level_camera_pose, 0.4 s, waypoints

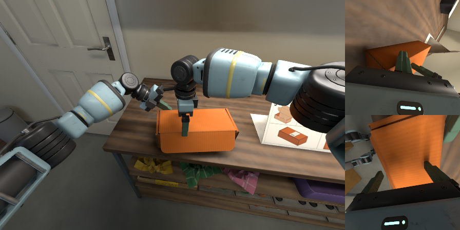R 42 389 367, 1 100 -8, -3 8 100, 110. L -16 414 470, 76 64 2, 64 -76 2, 0. Base. Camera 1318, 0 69 72, 100 0 0
R510597342501600492497508600110 L496603368576564502564424502000 B500500500

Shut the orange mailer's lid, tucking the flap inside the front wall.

R510587344501600492495508600110 L496604368576564502564424502000
